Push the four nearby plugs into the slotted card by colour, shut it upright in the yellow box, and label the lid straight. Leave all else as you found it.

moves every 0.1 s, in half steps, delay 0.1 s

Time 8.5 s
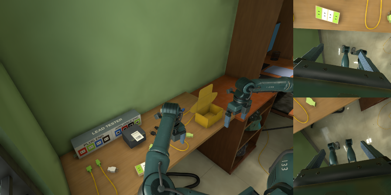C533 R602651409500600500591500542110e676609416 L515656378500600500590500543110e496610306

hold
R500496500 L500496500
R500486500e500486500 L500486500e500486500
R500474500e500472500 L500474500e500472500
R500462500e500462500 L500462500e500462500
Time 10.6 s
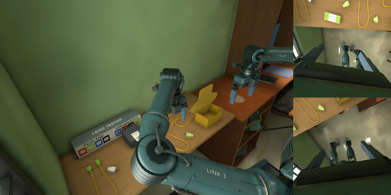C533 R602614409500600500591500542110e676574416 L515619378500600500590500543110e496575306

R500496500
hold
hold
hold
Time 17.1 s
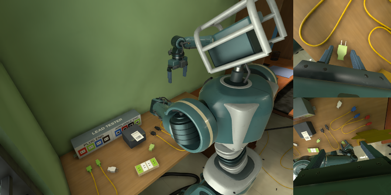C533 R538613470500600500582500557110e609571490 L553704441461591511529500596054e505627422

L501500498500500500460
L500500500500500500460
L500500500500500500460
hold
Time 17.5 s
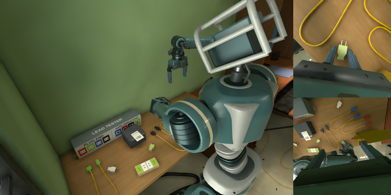C533 R538613470500600500582500557110e609571490 L553704441461591511529500596031e505627422

hold
hold
hold
L493474495500498496500
L485448489499496493500
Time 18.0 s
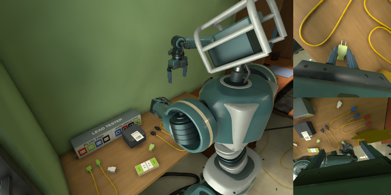C533 R538613470500600500582500557110e609571490 L552704440461591511528500596027e505627422

L468434478496492485500
L456434466494488478500
L447444457493486471500
L438456451493486466500
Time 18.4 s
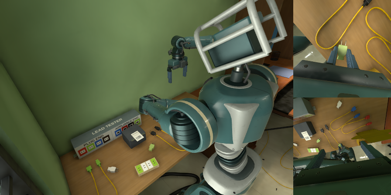C533 R538613470500600500582500557110e609571490 L545690435474596507522499598027e491620419

L436470451494484465500
L435478450494484465500
L433482449494484465500
L433486449496482463500
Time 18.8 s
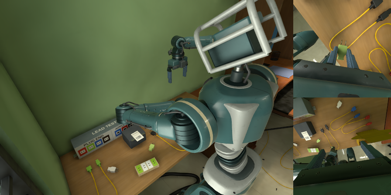C533 R538613470500600500582500557110e609571490 L531683424500600501510499599027e465617399

L433490449497482462500
L435492450499484462500
L432494451501484463500
L431496453501482463500
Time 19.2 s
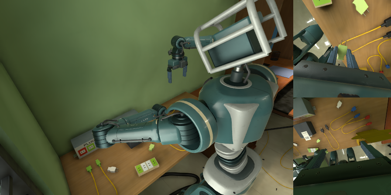C533 R538613470500600500582500557110e609571490 L517681413528596501497500600027e449614366

L431498453501482463500
L431500453503484462500
L431500453507484464500
L433498453507484464500
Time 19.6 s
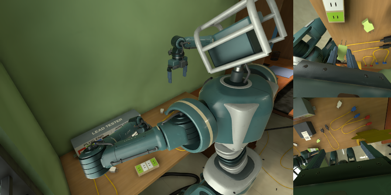C533 R538613470500600500582500557110e609571490 L502680402553584509483500599027e449610333

L432498455508484462500
L430500456510484463500
L430500456511484464500
L431498457511486464500
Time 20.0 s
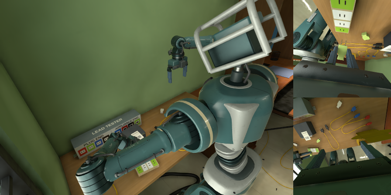C533 R538613470500600500582500557110e609571490 L487680392572566522470500596027e455605317

L435502459512486466500
L443512465513486471500
L464530478510490478500
L484544491506494487500
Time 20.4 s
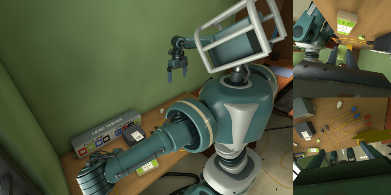C533 R538613470500600500582500557110e609571490 L473682383582545536460500592027e456606315

L500544500502498494500
L506534502
L504518502
L502506501
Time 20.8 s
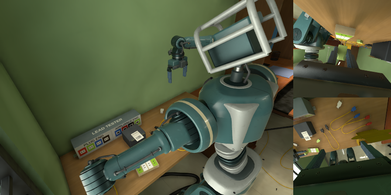C533 R538613470500600500582500557110e609571490 L473690383583541538459500591027e454611320

hold
hold
L502508496500498500500
L501516492501498503500
L501514492
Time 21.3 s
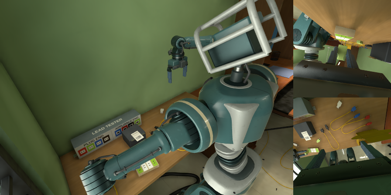C533 R538613470500600500582500557110e609571490 L473691383583541538458500591027e454612321

hold
hold
hold
L499498502502502501500
hold
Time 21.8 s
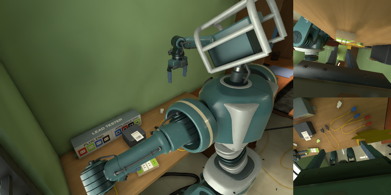C533 R538613470500600500582500557110e609571490 L473693382582542538458499591027e454612320

L499500502
hold
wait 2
L500502500
L500508500502500501500
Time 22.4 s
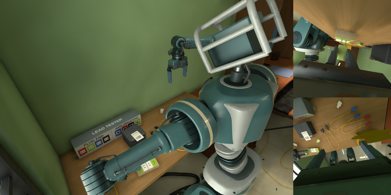C533 R538613470500600500582500557110e609571490 L473693382582542538459498591027e454612321

L500512500
L500512500
L502510501
L502512501e495502511
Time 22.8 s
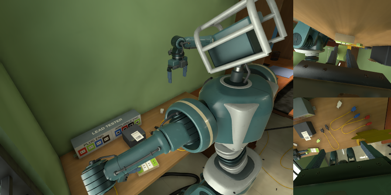C533 R538613470500600500582500557110e609571490 L473695382582542538459497591027e454614322

L500512500
L498510499
L501510498
hold
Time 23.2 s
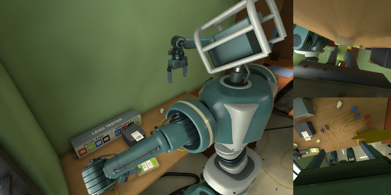C533 R538613470500600500582500557110e609571490 L473697382582541539459497591027e453614323

L500500500
hold
hold
hold
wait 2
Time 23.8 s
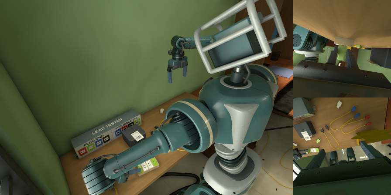C533 R538613470500600500582500557110e609571490 L473697382582542538459497591027e453614323

L503500499500500500515
hold
hold
hold
hold
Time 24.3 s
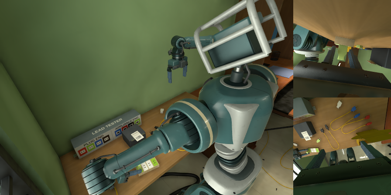C533 R538613470500600500582500557110e609571490 L473697382582542538459497591042e453614323

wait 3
R493522512506506502460 L485484494
R485546524512514507460 L472464488
R480564535518520510460 L470442485
R476576544521524511460 L471420485
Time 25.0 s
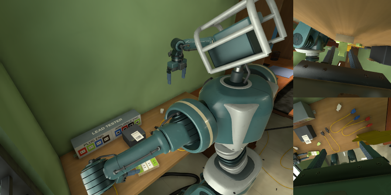C533 R536618472498600505585499553099e609573491 L470693381582542538459497591042e454612321

R475582548521526511464 L481400489
R476584546524526510500 L491390496
R476582546525526509500 L499410497
R476582546525526509500e465524500 L501438498
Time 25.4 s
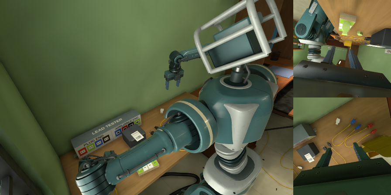C533 R531635482493597522594499535063e607579492 L466673379582542539458497591042e457603312

R477580549525526507500 L500470500
R477582549526526505500
R477580547524526504500
R479582548527528503500
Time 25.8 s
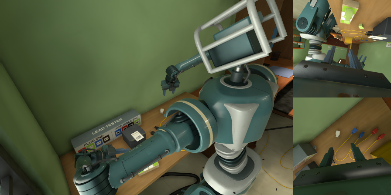C533 R526651491494592538598499518054e599585492 L466665378582542539458497591042e459600308

R480578546528526501500
R480578546526526500500
R480576546526526500500
R480578546525526498500
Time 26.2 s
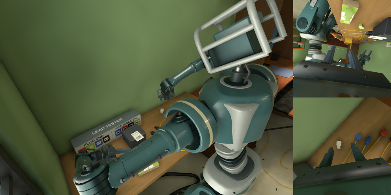C533 R521670503503582558600499495054e586596489 L466665378582542539459497591042e459600308

R482578540523524497500
R488578534521520496500
R492564523514512497500
R495542511507506499500
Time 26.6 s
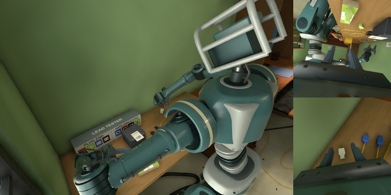C533 R517688512516570569597500477054e573611480 L466665379582542539459497591042e459600309

R498522506
hold
hold
hold
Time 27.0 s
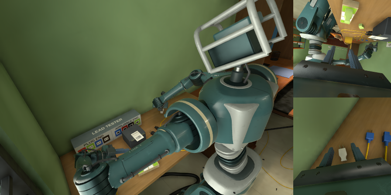C533 R516694513519568571597500475054e570616476 L466665379582542539459497591042e459600309

R496520500500498500500
R492540499500496500500
R494542498
R498530499
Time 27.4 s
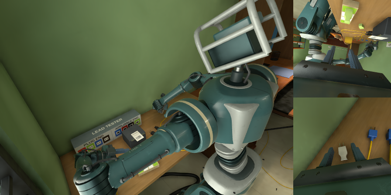C533 R515699513518568571597500476054e569620475 L466665379582542539459497591042e459600309

R500516500
R498506499
hold
R500500500497498501460
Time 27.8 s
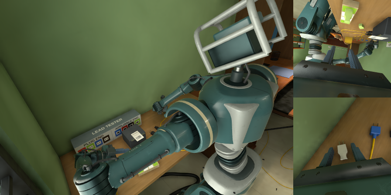C533 R515702513517568571597500476054e568623472 L466665379582542539459497591042e459600309

R500500500497500501460
R500500500500500500460
R500500500500500500460
R500500500500500500465
